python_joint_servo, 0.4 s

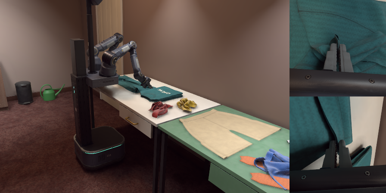R joints -26 86 -52 118 -13 -61 -51, 502 -246 805, 74 0 -67, 67 2 74, 4. L joints -5 67 -39 139 -20 -69 11, 380 272 833, 67 0 -75, 0 -100 0, 4. Torso joints 588. Base. Camera -804 -2034 1491, 53 78 -33, 83 -56 2
right.servo_j([-0.458, 1.502, -0.902, 2.068, -0.222, -1.064, -0.887])
right.gripper.move(0.004)
left.servo_j([-0.095, 1.168, -0.683, 2.423, -0.349, -1.213, 0.185])
left.gripper.move(0.004)
torso.move(0.588)
base.move(0.000, 0.000, 0.000)

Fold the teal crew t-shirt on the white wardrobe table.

right.servo_j([-0.457, 1.502, -0.903, 2.071, -0.218, -1.073, -0.889])
right.gripper.move(0.003)
left.servo_j([-0.089, 1.172, -0.683, 2.426, -0.351, -1.222, 0.182])
left.gripper.move(0.006)
